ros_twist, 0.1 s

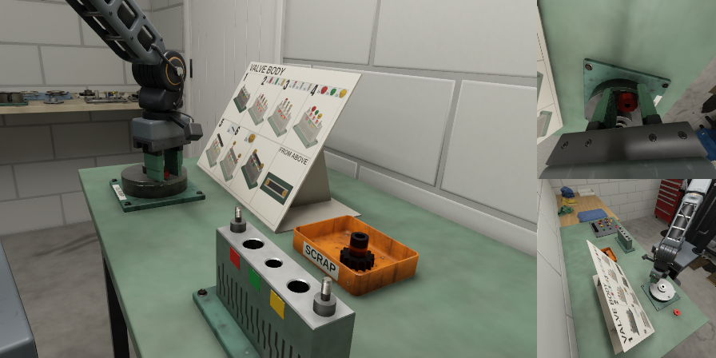R 453 163 66, 0 0 -100, -96 -28 0, 34. Camera 154 -492 297, 62 72 -33, 77 -64 4

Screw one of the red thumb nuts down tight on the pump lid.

twist: {linear: {x: 0.013, y: 0.012, z: -0.002}, angular: {x: -0.01, y: 0.01, z: 2.21}}
gripper: {position: 0.034}
